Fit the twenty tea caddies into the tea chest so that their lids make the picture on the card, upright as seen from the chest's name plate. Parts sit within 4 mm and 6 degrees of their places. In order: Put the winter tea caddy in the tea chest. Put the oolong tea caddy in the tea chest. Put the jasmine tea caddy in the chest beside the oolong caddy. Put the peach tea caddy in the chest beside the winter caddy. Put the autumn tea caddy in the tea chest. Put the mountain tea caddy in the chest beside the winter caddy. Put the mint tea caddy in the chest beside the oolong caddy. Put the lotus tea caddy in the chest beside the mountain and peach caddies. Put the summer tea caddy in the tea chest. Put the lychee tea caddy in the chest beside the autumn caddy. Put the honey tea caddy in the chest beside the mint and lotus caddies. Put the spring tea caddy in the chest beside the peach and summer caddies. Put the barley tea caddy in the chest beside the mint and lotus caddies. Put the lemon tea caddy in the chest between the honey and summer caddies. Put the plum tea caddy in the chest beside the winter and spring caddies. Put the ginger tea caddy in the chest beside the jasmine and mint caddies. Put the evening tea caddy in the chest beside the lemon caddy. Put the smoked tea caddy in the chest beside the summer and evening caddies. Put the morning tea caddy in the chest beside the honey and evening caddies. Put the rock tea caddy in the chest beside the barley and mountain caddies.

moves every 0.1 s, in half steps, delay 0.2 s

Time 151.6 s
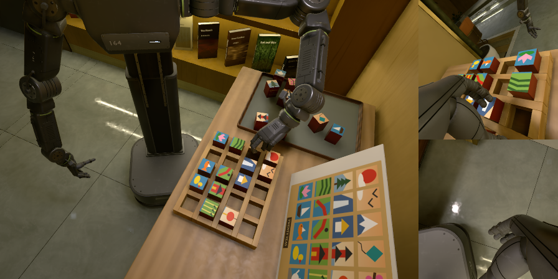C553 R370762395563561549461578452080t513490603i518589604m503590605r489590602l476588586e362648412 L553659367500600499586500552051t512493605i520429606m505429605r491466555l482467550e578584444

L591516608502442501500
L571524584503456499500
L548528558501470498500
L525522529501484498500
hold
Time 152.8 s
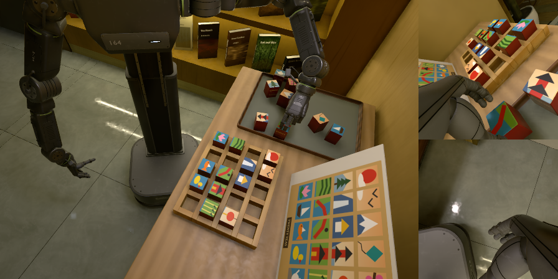C553 R370762396562561549461578452080t513490603i518589604m503590605r489590602l476588586e362648412 L577664395500600500548500588052t512493605i520429606m505429605r491466555l482467550e569587476

hold
hold
hold
L497508501
L497518501
L497528501
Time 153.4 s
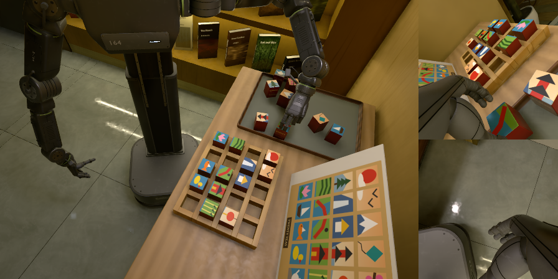C553 R370762396562561549461578452080t513490603i518589604m503590605r489590602l476588586e362648412 L577664394500600500548500588052t512493605i520429606m505429605r491466555l482467550e569587476

L497532501
L499526502
hold
hold
hold
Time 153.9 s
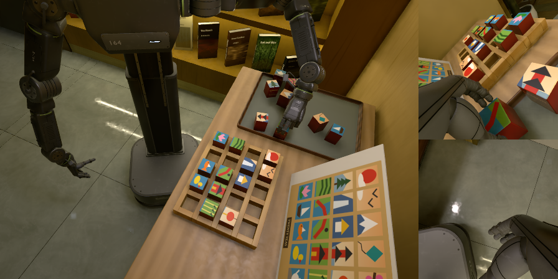C553 R370762395562561549461578452080t513490603i518589604m503590605r489590602l476588586e362648412 L577670394500600500548500588052t512493605i520429606m505429605r491466555l482467550e570588474

Lt500497500i500502500m500503500
Lt500495500i500504500m500505500
Lm500505500
Lt500496500i500504500m500505500
Lt500496500i500505500m500504500
L497494501t500499500i500501500m500501500
L497476501t501492499i499503499m500503499
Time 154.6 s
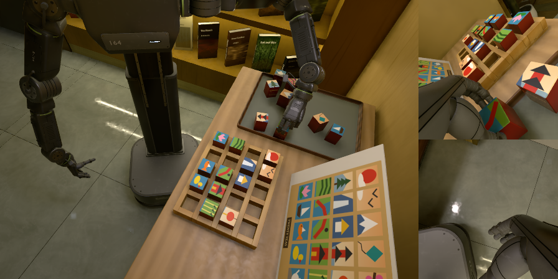C553 R370762395562561549461578452080t513490603i518589604m503590605r489590602l476588586e362648412 L577670394500600500548500588043t512489605i520433606m505434606r491466555l482467550e570588473

L497450501500502500500t501485498i499506499m500507498r500500498l501500498
L488420493500508500500t501481497i499508499m500509498
L475402484500520500500t501483497m500509498r500500498
L450410466500540500500t501481496i499510498m499511497r500500498l501500498
L428434452500560500500r500500498
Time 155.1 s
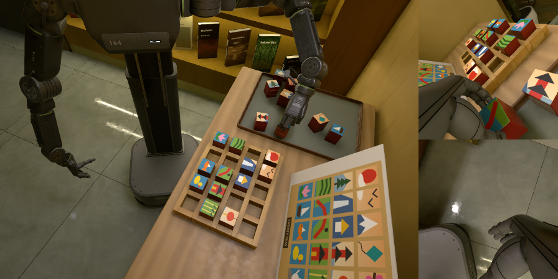C553 R370762396562561549461578452080t513490603i518589604m503590605r489590602l476588586e362648412 L576661394500600500550500587039t513487605i520434605m506435605r491466553l482467548e568586476

L407464436500578500500r500500498l500500498
L393484424502590501500
L386496420502594501500i500509499r500500498l500500498
L384500419502596501500
L383500421499596502500
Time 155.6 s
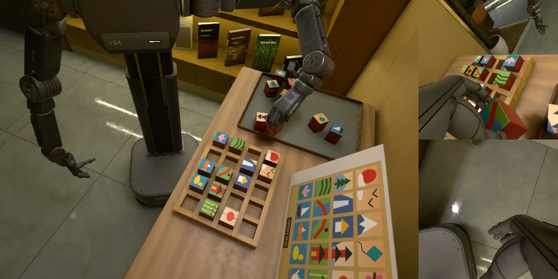C553 R370762396562561549461578452080t513490603i518589604m503590605r489590602l476588586e362648412 L561650383501600500582500557039t513487605i519435605m505435605r491466551l482467546e574584464

L383498423499596502500t500481496r500499498l500499499e498486319
L390496429499588502500e483486329
L406496438500578500500e468486349
L431500456500556500500e470492388
L453504473497538501500r500499499l500499499
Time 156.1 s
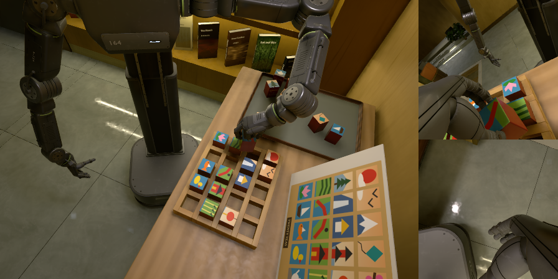C553 R370762395562561549461578452080t513490603i518589604m503590605r489590602l476588586e363648412 L536650365500600500599500488039t512487604i520435605m505435605r492465548l482466544e576582427

L477524488497518501500
L492544498
L499556502500502500500
L500554500
L500536500
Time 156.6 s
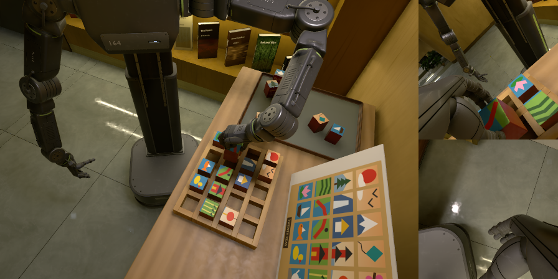C553 R370762395563561549461578452080t513490603i518589604m503590605r489590602l476588586e362648412 L526654359500600500592500460039t512487604i520435605m505435605r492464547l482465543e571582410

hold
hold
hold
hold
hold
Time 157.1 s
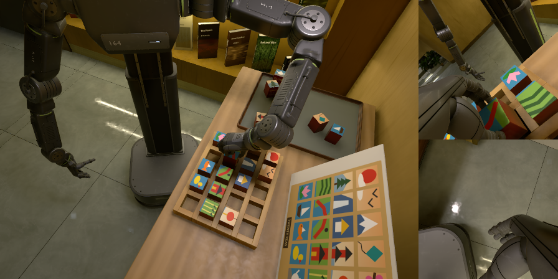C553 R370762395563561549461578452080t513490603i518589604m503590605r489590602l476588586e363648412 L526661359500600500592500460039t512487604i520435605m505435605r492464547l482465543e570585408

L501498503
hold
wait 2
L501500503
L501502503
L501504503
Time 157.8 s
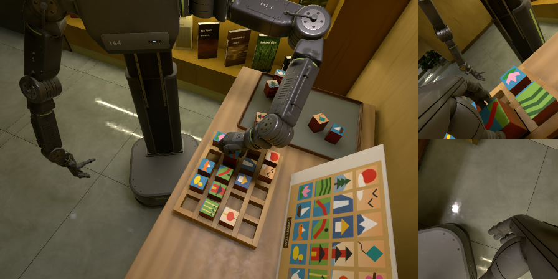C553 R370762395563561549461578452080t513490603i518589604m503590605r489590602l476588586e363648412 L527661359500600500592500460039t512487604i520435605m505435605r492464547l482465543e571585408

L499508502
L499510502
L499512502
L499512502
L499512502
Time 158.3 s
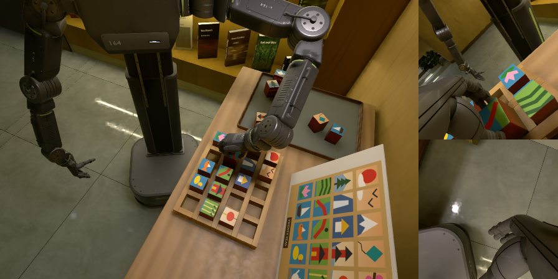C553 R370762395563561549461578452080t513490603i518589604m503590605r489590602l476588586e363648412 L527663359500600500592500460039t512487604i520435605m505435605r492464547l482465543e570586408

L499512502
L499512502e496500491
L499512502
L499512502
L499512502
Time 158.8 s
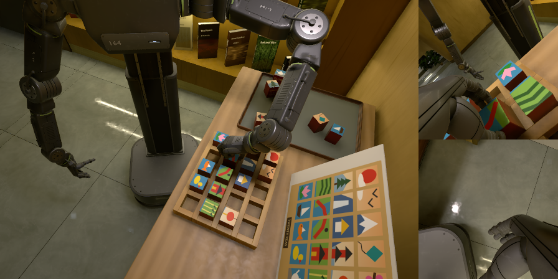C553 R370762395562561549461578452080t513490603i518589604m503590605r489590602l476588586e363648412 L527666359500600500592500460039t512487604i520435605m505435605r492464547l482465543e570587407

L501512503
L501512503
L501512503
L499508502
hold
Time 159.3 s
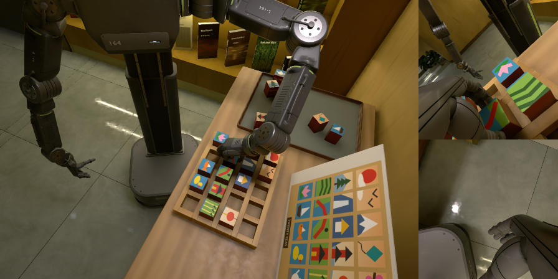C553 R370762395563561549461578452080t513490603i518589604m503590605r489590602l476588586e363648412 L527669359500600500592500460039t512487604i520435605m505435605r492464547l482465543e569587406

hold
Lt501485497i499507499m500508498
Lt500494500i500503500m500503500
L499498502t500501500i500499500m500499500
L499494502t500501500i500499500m500499500
L499478502t500501500i500498500m500498500
L503460504t500502500i500498500m500498500
L509446514500498500500t500504500i500495500m500495500r500500501l500500501
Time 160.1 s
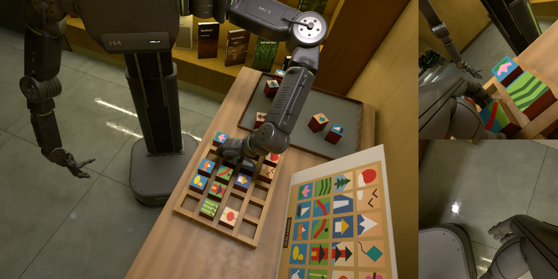C553 R370762395563561549461578452080t513490603i518589604m503590605r489590602l476588586e363648412 L527669359500600500592500460043t512489605i520434605m505434605r492464547l482465543e569588406

L519444528500496500500i500496500l500500502
L536460556500492500500r500501505l500501502
L555478580500488500500r500501503l501502505
L573494605500484500500t501500500
L584498623502482501500r500500502l500500503
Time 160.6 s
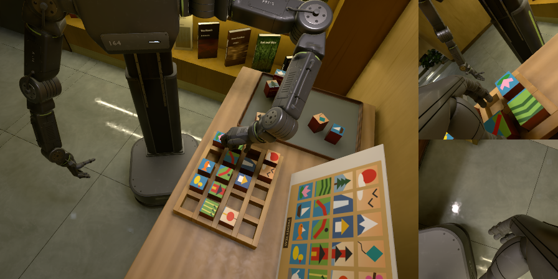C553 R370762395563561549461578452080t513490603i518589604m503590605r489590602l476588586e363648412 L531660365500600500593500463051t512493605i520429605m505429605r492465550l481466545e573584414

L589500630502482501500l500500502
L588500632502482501500
L580508621500482500500r500500502e486504636
L570514606501484498500e484500610
L553524579501490498500
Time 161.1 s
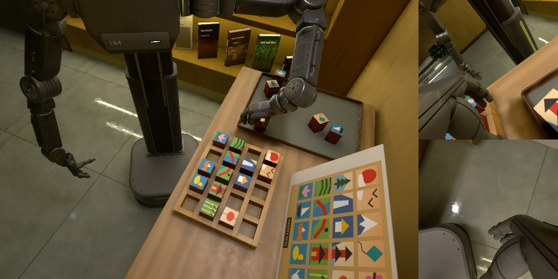C553 R370762396563561549461578452080t513490603i518589604m503590605r489590602l476588586e363648412 L549659391499600499597500476051t513493605i520429605m505429605r492465553l482467550e577584445

L535528553503494499500r500500501
L518522526
L508512511r500501501
hold
hold
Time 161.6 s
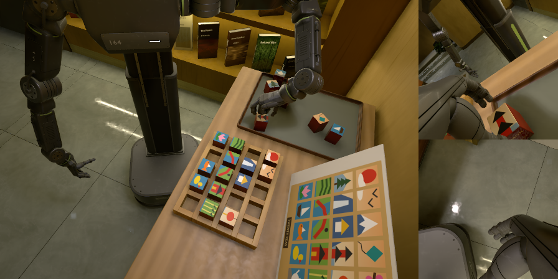C553 R370762395562561549461578452080t513490603i518589604m503590605r489590602l476588586e363648412 L558664405500600500598500482051t513493605i520429605m505429605r492466555l482467550e575584460

hold
L497506501500498500500
L498514499
L498526499
L500532500
L499524502
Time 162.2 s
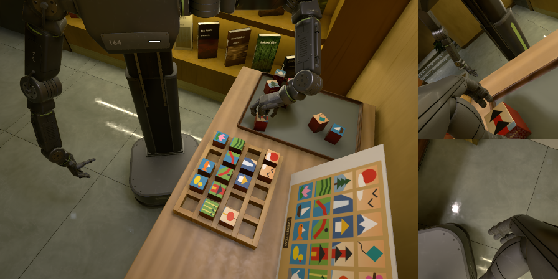C553 R370762395562561549461578452080t513490603i518589604m503590605r489590602l476588586e363648412 L558666405500600500599500483051t513493605i520429605m505429605r492466556l482467550e575584460

hold
L499502502
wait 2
Lt500495500i500505500m500505500
hold
Lt500495500i500505500m500505500
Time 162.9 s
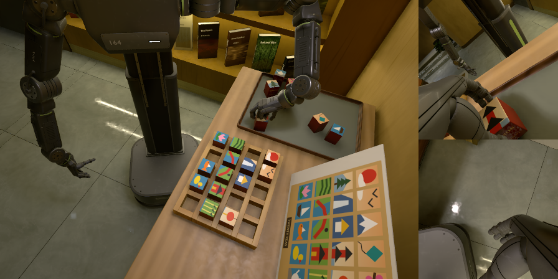C553 R370762395562561549461578452080t513490603i518589604m503590605r489590602l476588586e363648412 L559670405500600500599500483051t513493605i520429605m505429605r492466556l482467550e576584457

Lt500496500i500504500m500505500
Lt499500500i500501500m500501500
L499494502t500493499i500503499m500503499r500500499
L499476502t501485498i499506499m500506498r500500497l501500498
L497452501500498500500t502481497i499508499m500508498
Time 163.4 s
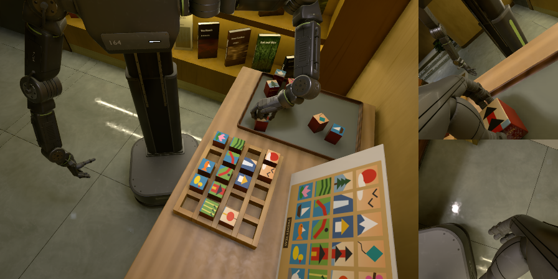C553 R370762395562561549461578452080t513490603i518589604m503590605r489590602l476588586e363648412 L559670405500600500599500483042t512489605i520434605m505434606r492466556l482467550e576584457

L495422493500492500500m500508498e493488537
L491404484500482500500t501481497i499510499m500510498r500500498l500500498e493478535
Re495500502 L484412466500464500500t501482496r500500498e493478526
L477436449500444500500r500500498l500500498
L472466430500424500500
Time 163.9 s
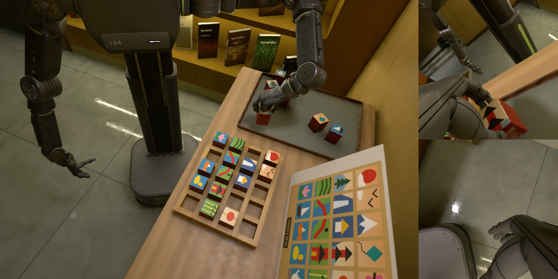C553 R370762396562561549461578452080t513490603i518589604m503590605r489590602l476588586e363648412 L558656403500600500599500490039t513487605i520435605m505435605r492467552l482467547e574582463

L468484417500412500500r500500498l500499498
L465494409499406502500
L464498408499402502500
L464498408498402499500t501482497r500499498l500499498
L463500409498402499500
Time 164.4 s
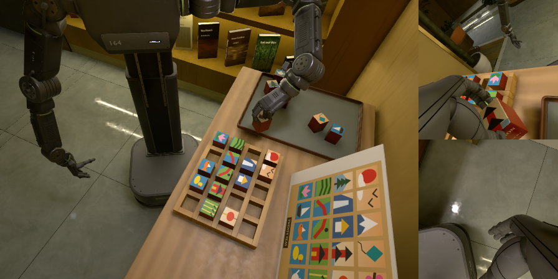C553 R370762396562561549461578452080t513490603i518589604m503590605r489590602l476588586e362648412 L552650386501600501588499547039t513487604i520435605m505435605r492467549l482466544e574580463

L463498409496404500500
L461498408496404500500t501483497i500508499m500508498r499499499
L459496407496404500500
L460496406496402500500r500499500
L464496403494402499500t501484497r500499500
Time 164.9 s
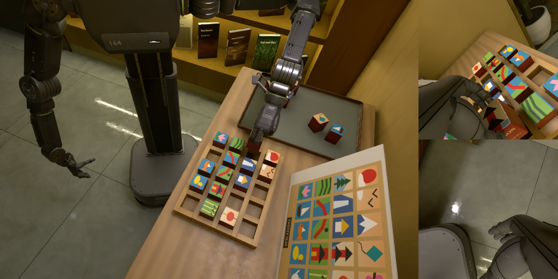C553 R370762395562561549461578452080t513490603i518589604m503590605r489590602l476588586e362648412 L545651366501600502535497594039t513487604i520435605m505435605r492465547l482465543e576580454

L464496403494400499500e492530355
L464496403496400500500e477526340
L463496405496402498500e460520330
L463498412499408497500e445500332
L461498420499416497500e431452333
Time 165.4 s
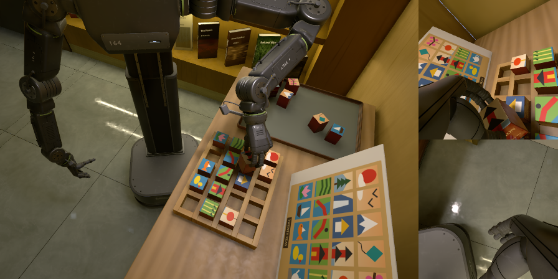C553 R370762395562561549461578452080t513490603i518589604m503590605r489590602l476588586e362648412 L537651346499600501462499593039t513487604i520435606m505435605r492464547l482465543e576587427

Re500500500 L468498428499422497500e415414342
L477494433497428496500e402402361
L485492444498438495500e408424393
L488492459499456497500e431452431
L492508477501474498500e451480456
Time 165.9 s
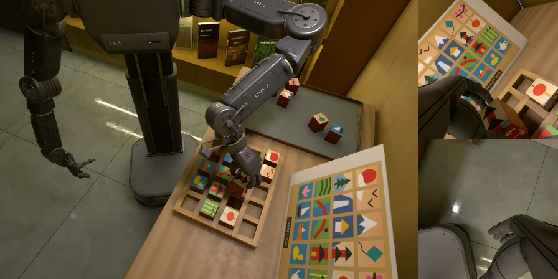C553 R370762395562561549461578452080t513490603i518589604m503590605r489590602l476588586e362648412 L530651328499600500416499554039t513487604i520435606m505435605r492464547l482465543e561577393

L496530491500488500500e470500472
L500550500e479516480
L501556503e484526483
L501548503
hold
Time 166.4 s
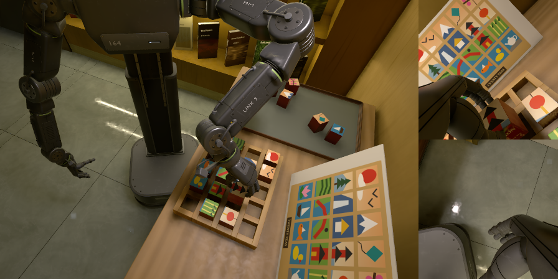C553 R370762395563561549461578452080t513490603i518589604m503590605r489590602l476588586e362648412 L529656324500600500408500540039t513487604i520435606m505435605r492464547l482465543e550572382

hold
L501500503
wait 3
L503500499500498500500
L503502499
L503506499
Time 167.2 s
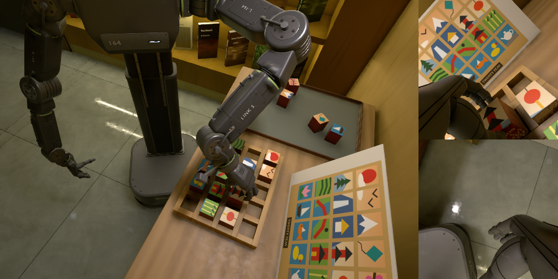C553 R370762395563561549461578452080t513490603i518589604m503590605r489590602l476588586e363648412 L529661324500600500408500540039t513487604i520435606m505435605r492464547l482465543e549575381

L502510501
L501512503
L501512503
L501512503t502483497
L501512503
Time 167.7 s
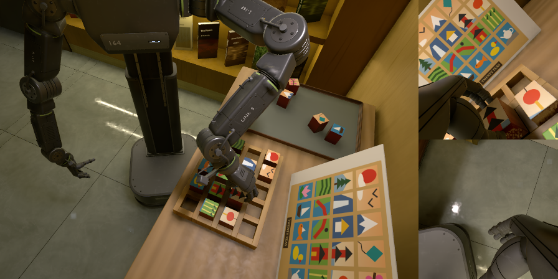C553 R370762395563561549461578452080t513490603i518589604m503590605r489590602l476588586e363648412 L529663324500600500408500539039t513487604i520435606m505435605r492464547l482465543e549577380

L501512503
L501512503
L502512501
L502512501
L499512502
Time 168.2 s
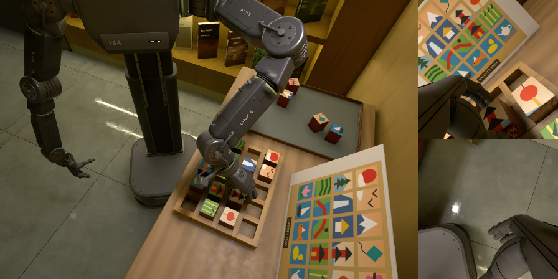C553 R370762395563561549461578452080t513490603i518589604m503590605r489590602l476588586e363648412 L529666324500600500408500539039t514487604i520435606m505435605r492464547l482465543e548579380

L499512502
L501514503
L501514503
hold
hold
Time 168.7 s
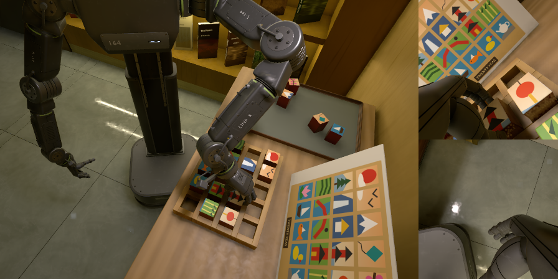C553 R370762395563561549461578452080t513490603i518589604m503590605r489590602l476588586e363648412 L529669324500600500408500539039t514487604i520435606m505435605r492464547l482465543e548581379

L502498501
hold
hold
hold
hold
hold
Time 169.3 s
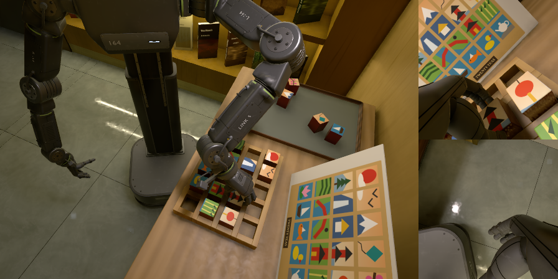C553 R370762395563561549461578452080t513490603i518589604m503590605r489590602l476588586e363648412 L529669324500600500408500539039t514487604i520436606m505436605r492464547l482465543e547581379

Lt500491499i499504499m500504499
L501498503t500499500i500500501m500501500
L501496503t500501500i500499500m500499500
L501492503t500501500i500498500m500498500
L501476503t500502500i500498500m500498500
L503458504t500502500i500497500m500497500
L509442514t500504500i500495500m500495500r500500502l500500502
L520436527500502500500t500502500m500496500r500501503l500501502
L538454548500504500500t499501500r500502504l500502505
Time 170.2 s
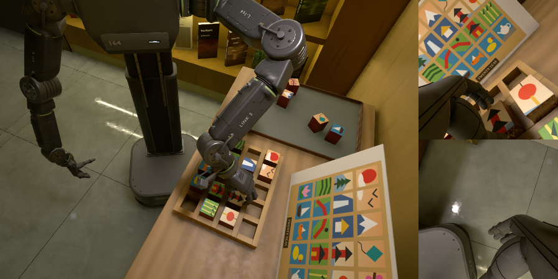C553 R370762395563561549461578452080t513490603i518589604m503590605r489590602l476588586e363648412 L529666324500600500408500539045t513490605i520432606m506433606r492464547l482465543e549579380

L558476570500506500500r500501505l500501503e562476566
L578494595500508500500e578484592
L594498612500510500500r500500503l501500501e585492616
L600500622500512500500l501500501e589510646
L598500626500512500500r500500502l500500501e585538675
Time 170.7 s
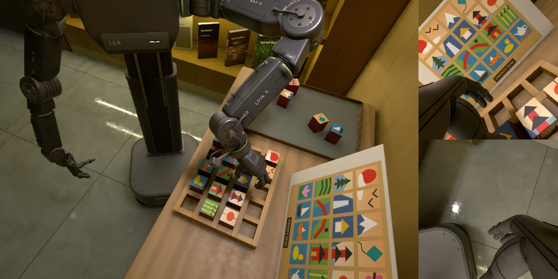C553 R370762395563561549461578452080t513490603i518589604m503590605r489590602l476588586e363648412 L538658334500600500409500542051t513493605i520428606m506429606r492466553l481467547e560573392

L596500625500510500500r500500501l500500501e571560697
Re503500499 L598502626502510501500i500501500l500500501e544566713
L603500626500510500500l500500501e519552713
L607498626501510498500l500500501e492528705
L607498626499510497500
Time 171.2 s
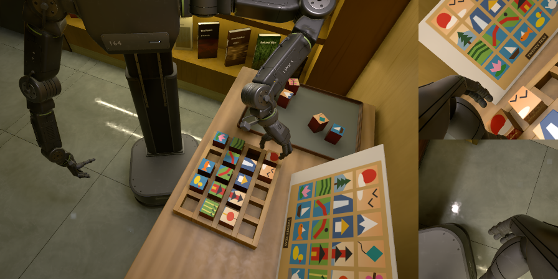C553 R370762396562561549461578452080t513490603i518589604m503590605r489590602l476588586e362648412 L559658361499600499413500550051t513493605i520428606m506429606r492466555l482467549e577581431

L603498626501510498500
L601498625501510498500
L600498627501510498500
L601500625500510500500
L598500621500510500500
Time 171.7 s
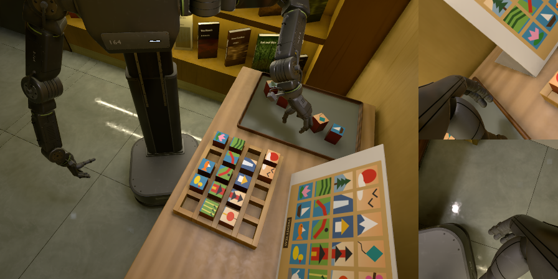C553 R370762395563561548461578452080t513490603i518589604m503590605r489590602l476588586e364648411 L582658388499600500418500557051t513493605i520429606m506429606r492466555l482467550e571585472

L590506608501508498500e459468555
L574514590499508497500e476472532
L552524564e488486514
L533528540500504500500e499494502
L516520520e501502498
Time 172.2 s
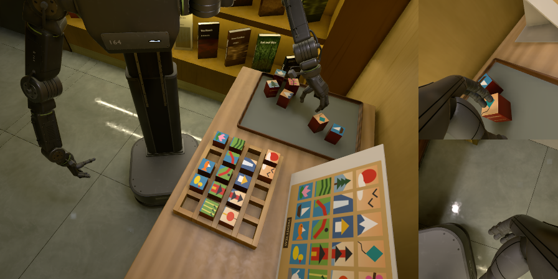C553 R370762396562561549461578452080t513490603i518589604m503590605r489590602l476588586e363648412 L603659413500600500422500563051t513493605i520429606m506429606r492466555l482467550e561578489

L507510508e501504498
Le500502500
hold
hold
hold
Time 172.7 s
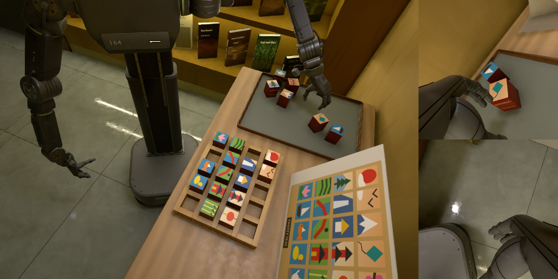C553 R370762396562561549461578452080t513490603i518589604m503590605r489590602l476588586e363648412 L607663419500600500424500564051t513493605i520429606m506429606r492466555l482467550e560577489

hold
L498500499
L496500498
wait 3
B500499501
B496494510
